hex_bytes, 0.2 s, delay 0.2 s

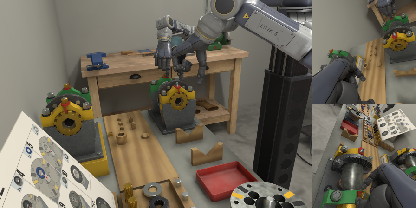R 38 309 1094, -1 100 0, -11 0 -99, 10, tips 16 29 125, 15 64 126, 6 43 74, -10 40 66, -21 39 60. L 90 215 689, -1 100 0, 73 0 -69, 27, tips 15 -17 124, 15 -76 125, 6 -43 74, -10 -40 66, -22 -39 60. Base. Camera 505, -2 39 92, 100 5 0

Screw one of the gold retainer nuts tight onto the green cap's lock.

7F87F58037F27ED57BE7E8008008008008008008008008008008008008008008007FE7FB801800800800B79800800800800800800800800800800800800800800800800800800
